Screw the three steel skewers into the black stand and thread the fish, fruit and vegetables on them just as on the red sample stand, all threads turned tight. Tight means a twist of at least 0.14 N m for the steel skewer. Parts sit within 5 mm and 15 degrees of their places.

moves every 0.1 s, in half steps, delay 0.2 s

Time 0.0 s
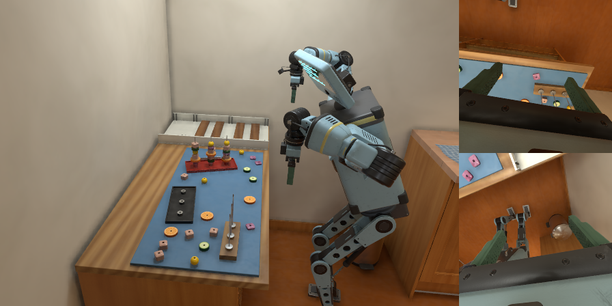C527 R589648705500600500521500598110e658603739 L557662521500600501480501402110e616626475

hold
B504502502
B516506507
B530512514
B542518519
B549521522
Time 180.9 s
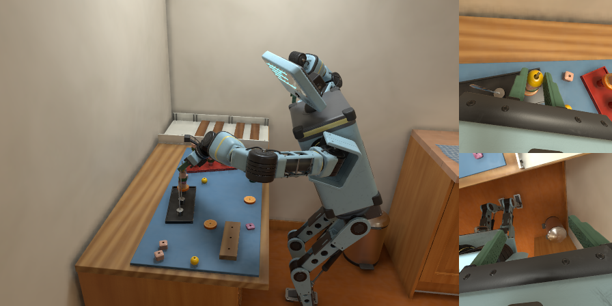C527 R589648705499600501510499599110e647632737 L449689575434571524536501593027e527640498

hold
hold
hold
hold
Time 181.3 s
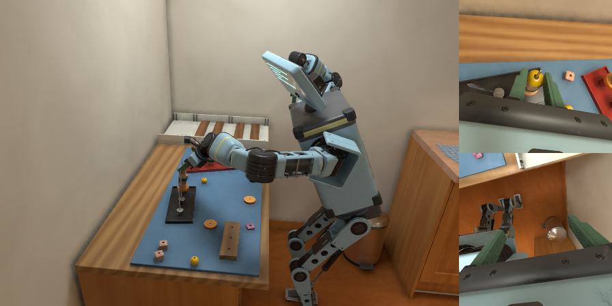C527 R589648705499600501510499599110e647632737 L449690575434571524536501593027e527640498

hold
hold
L516490494
L535480492500500500517
L549488500
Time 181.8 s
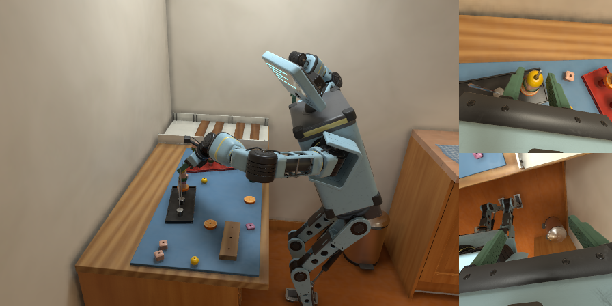C527 R589648705500600501511499599110e647632737 L450689575434571524536501593039e528639497

L559508517499502497500
L564530537498502496500e493500510
L569546555498502496500e480506525
L575548564498504496500e476510535
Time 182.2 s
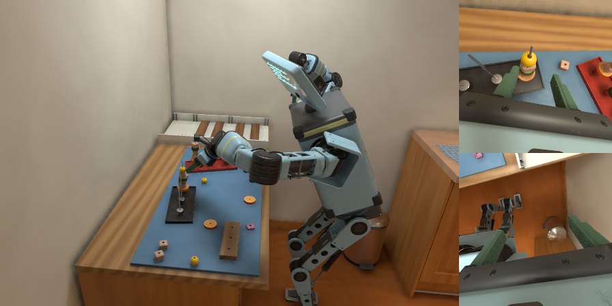C527 R589648705499600501510499599110e647632737 L462690578435572525536501593056e529639495

L580544568499504494500e472510544
L580536570499504494500e470504554
L580530570496504495500
L582526571496504495500
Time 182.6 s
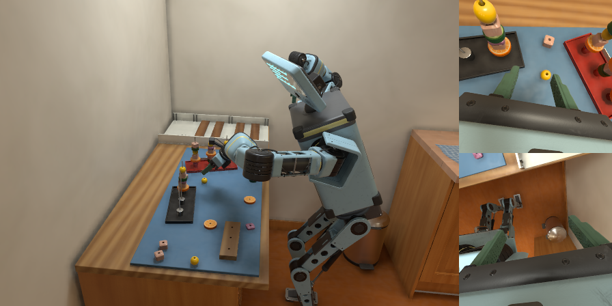C527 R589648705499600501511499599110e647632737 L477698591437574526538501592056e525641501

L582522571499504494500
L582522571499504494500e475502582
L582520571498504496500
L582516571496504495500
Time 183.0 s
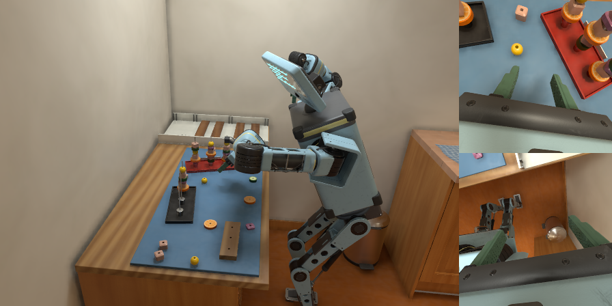C527 R589648705500600501510499599110e648632737 L497704609441577526542500591056e517642521

L582518571497504493500
L577514568498504496500e495506601
L572514562498502496500
L556510546498502496500
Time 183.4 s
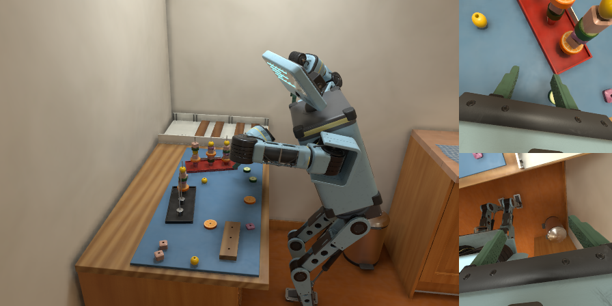C527 R589648705500600501511499599110e647632737 L515708625445579527544501590056e514644543

L534504531
L517504514
hold
L500500500
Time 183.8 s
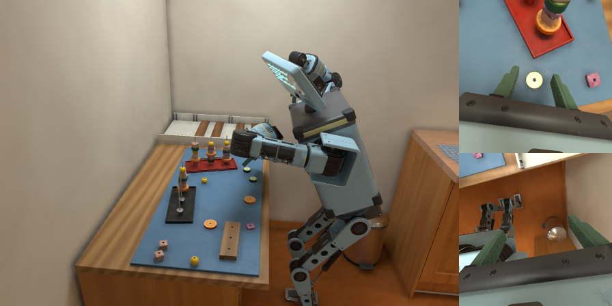C527 R589648705500600501511499599110e647632737 L523709633446580526545501589056e515646554

hold
L500502500
L499512502
L496524502
L495536504
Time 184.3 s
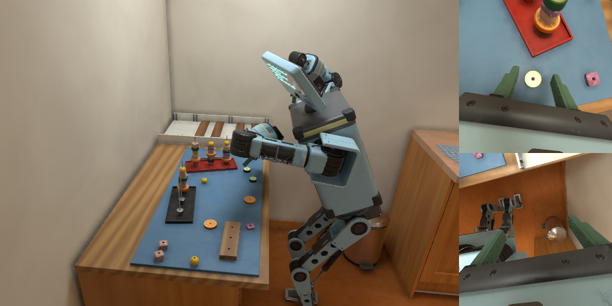C527 R589648705499600501510499599110e647632737 L523710633446580526545501589056e515646554

L496544502
L499538502e500518507
L500528500
L500514500
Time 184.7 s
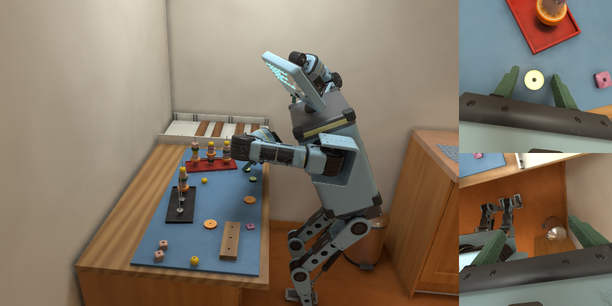C527 R589648705499600501510499599110e647632737 L523719633446580526545501589056e514651556

hold
L500504500501500498477
hold
hold
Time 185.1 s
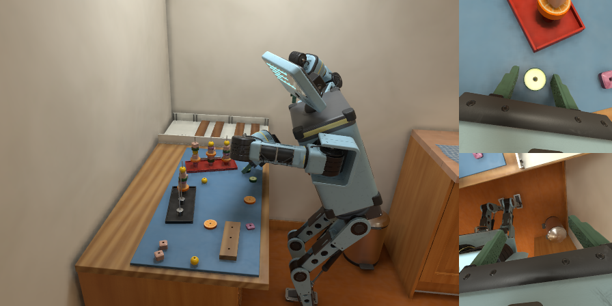C527 R589648705499600501510499599110e647632737 L522720633446580526545501589050e514652556

hold
hold
L501504506501502498500
hold
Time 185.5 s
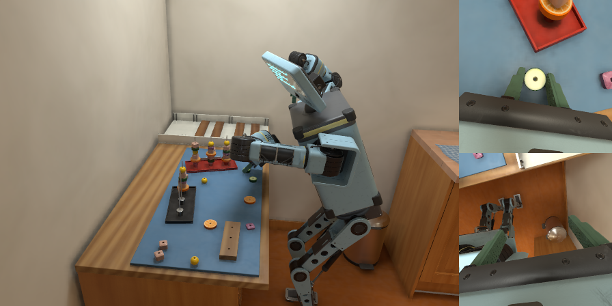C527 R589648705499600501510499599110e647632737 L522720633446580526545501589036e514652556

hold
hold
L497484501
L492464494
L478450472500496500500
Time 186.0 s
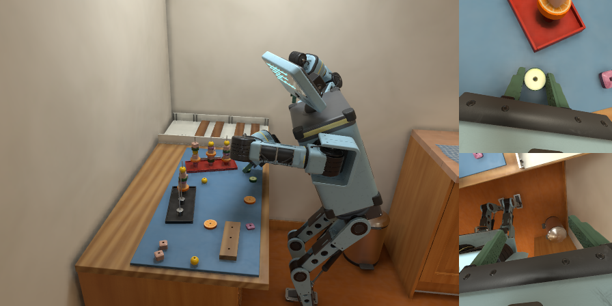C527 R589648705499600501511499599110e647632737 L523720633446580526545501589036e514651555

L461448451500492500500e497462437
L446450434500492500500e500460415
L438454425500490500500e506466407
L435458421500490500500e512468401
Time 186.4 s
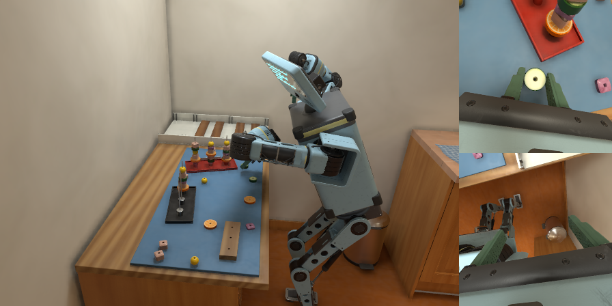C527 R589648705499600501511499599110e647632737 L518711628446580525543501590036e514646547

L434458420500490500500
L435458421500488500500
L434458423500488500500
L433458422499490502500e532482415
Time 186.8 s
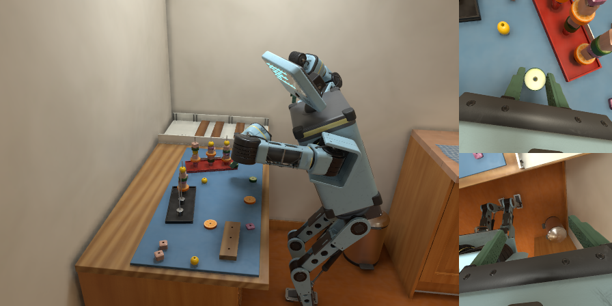C527 R589648705499600501511499599110e647632737 L502700608444580520535501594036e518638521

L434458420499490502500e535482425
L435456421500488500500e535488432
L437458422500488500500e534494436
L434458423500488500500e534492443
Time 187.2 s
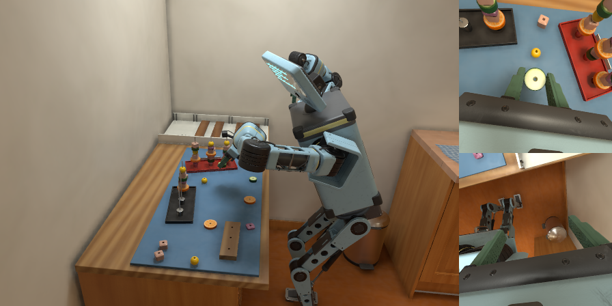C527 R589648705499600501510499599110e647632737 L488691591442580516527501596036e525635504

L433458422499488502500
L433458422499490502500
L434458423500490500500
L439460426500490500500
